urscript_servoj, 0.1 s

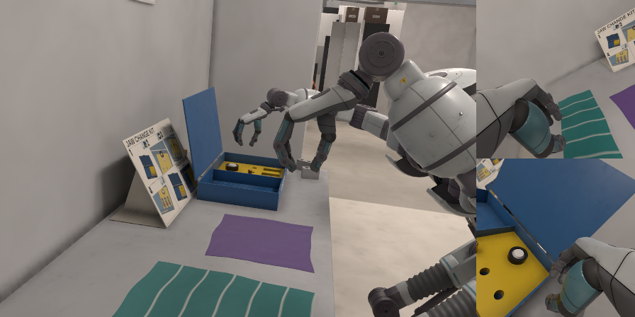R joints 126 86 -81 99 91 -57 1, 723 -571 124, 8 2 -100, 97 22 8, 31, tips 22 32 153, 34 84 155, 9 84 155. L joints 122 77 -44 103 83 -98 21, 642 526 357, 0 0 -100, -100 0 0, 29, tips 22 -33 154, 34 -82 155, 9 -82 155. Torso joints 294. Base. Camera 795 1386 598, -2 -96 -27, -100 0 8
servoj([2.1960, 1.5006, -1.4177, 1.7315, 1.5846, -1.0018, 0.0159]) # right
rq_move(189) # right
set_thumb([0.022, 0.032, 0.153]) # right
set_index([0.034, 0.084, 0.155]) # right
set_middle([0.009, 0.084, 0.155]) # right
servoj([2.1292, 1.3518, -0.7608, 1.7912, 1.4570, -1.7123, 0.3720]) # left
rq_move(194) # left
set_thumb([0.022, -0.033, 0.154]) # left
set_index([0.034, -0.082, 0.155]) # left
set_middle([0.009, -0.082, 0.155]) # left
set_torso([0.294])
set_base([0.000, 0.000, 0.0000])

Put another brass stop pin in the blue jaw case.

servoj([2.2385, 1.4147, -1.4699, 1.5059, 1.7673, -1.0217, -0.3019]) # right
rq_move(188) # right
servoj([2.1258, 1.3527, -0.7626, 1.7911, 1.4565, -1.7092, 0.3713]) # left
set_torso([0.295])
set_base([0.000, 0.000, 0.0004])
